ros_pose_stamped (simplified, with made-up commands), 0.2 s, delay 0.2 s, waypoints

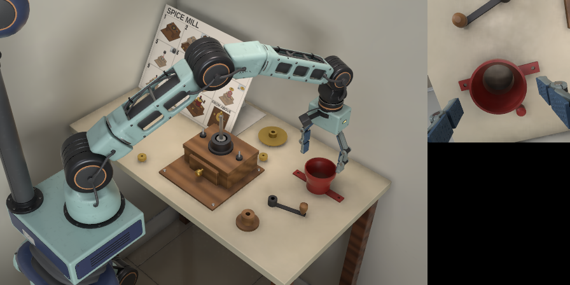R 599 -274 111, -1 -1 -100, -1 100 -1, 106. Base. Camera -498 -915 1240, 54 52 -66, 70 -72 0
pose: {position: {x: 0.5990, y: -0.2744, z: 0.1109}, orientation: {x: 0.007, y: -1.000, z: 0.006, w: 0.003}}
gripper: {position: 0.1063}
base: {forward: 0.0000, left: 0.0000, turn_left: 0.000}

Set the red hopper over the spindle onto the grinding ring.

pose: {position: {x: 0.5982, y: -0.2751, z: 0.0979}, orientation: {x: 0.008, y: -1.000, z: 0.002, w: 0.000}}
base: {forward: -0.0001, left: 0.0003, turn_left: 0.000}
